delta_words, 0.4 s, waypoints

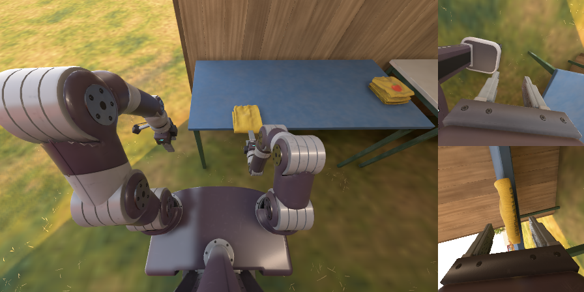R 185 739 486, -1 18 98, 0 98 -18, 75. L -209 553 330, 0 100 0, -3 0 100, 50. Base. Head 0 60. Camera 753, 0 87 50, 100 0 0

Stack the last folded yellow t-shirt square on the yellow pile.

R right 1 down 4 away 20 tipaway 0 B500500500
